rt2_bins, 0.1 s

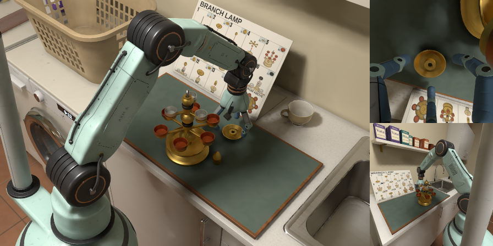R 516 -66 58, 0 0 -100, 13 99 0, 85, tips 0 -50 146, 44 25 146, -43 25 147. Base. Camera -315 -627 1014, 53 49 -69, 68 -73 0

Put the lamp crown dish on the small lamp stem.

0 128 129 121 128 128 128 102 128 128 128 128 128 128 128 128 128 128 128 128
